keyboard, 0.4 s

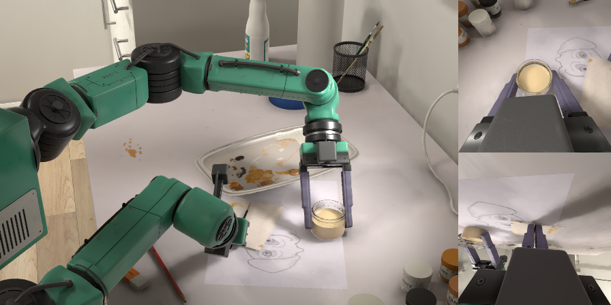R -1 773 960, 18 71 68, -97 0 25, 3. L 163 767 998, 3 70 -71, -100 0 -4, 58. Camera 791, -1 53 85, 100 1 0

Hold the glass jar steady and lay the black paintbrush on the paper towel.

R> z11 L> z22
